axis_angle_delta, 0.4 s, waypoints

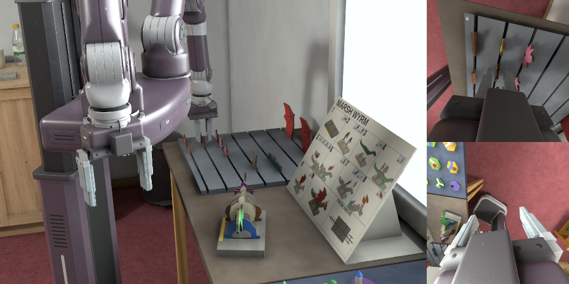R 165 -439 289, 0 0 -100, -71 -71 0, 94. L 67 518 32, 0 1 -100, 91 42 0, 26. Base. Camera 553 -1306 719, -23 91 -35, 97 23 -4

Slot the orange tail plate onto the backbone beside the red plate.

right position: 0.0 0.0 0.0
left position: 0.0 -0.1 0.0; gripper: 0.0
base: 0.0 0.0 0.0
